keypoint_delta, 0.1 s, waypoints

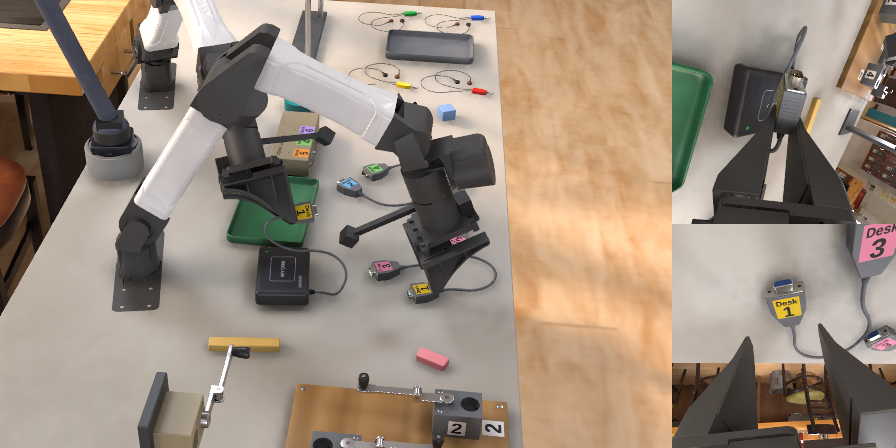R 159 932 1165, 35 93 7, -23 1 97, 58. L -47 893 1255, 28 69 -67, 8 -71 -70, 14. Camera 1778, 1 59 81, 100 -2 0

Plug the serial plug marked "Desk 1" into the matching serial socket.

R501500500498500500498500500 L498507504492521517491510514
